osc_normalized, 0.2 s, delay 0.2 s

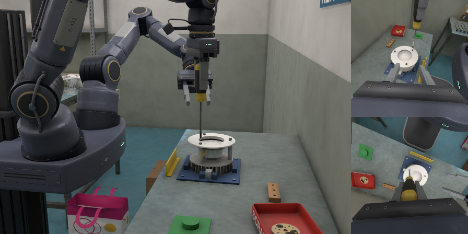R 431 -25 259, 1 1 -100, -44 90 0, 29. L 405 128 182, 22 -79 -57, -96 -27 0, 52. Base. Camera 543 -1013 415, -17 95 -24, 98 18 0

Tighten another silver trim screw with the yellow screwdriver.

[0.000, 0.005, -0.027, 0.008, -0.010, -0.716, 1.00, 0.000, 0.000, 0.000, 0.000, 0.000, 0.000, 0.05, 0.000, 0.000, 0.000]
